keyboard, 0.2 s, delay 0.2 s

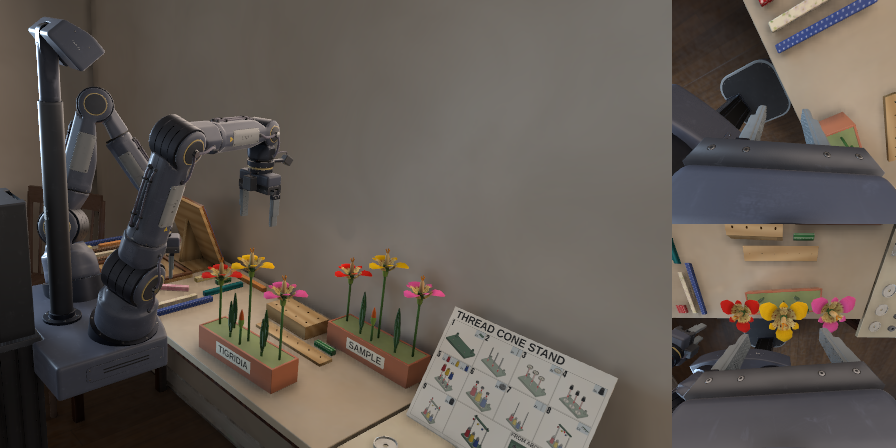R -165 493 1567, 0 100 0, 76 0 -66, 100. L -464 743 1720, -1 100 0, 97 1 24, 50. Base. Camera 925, 2 30 95, 100 -8 0

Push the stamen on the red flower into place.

esc
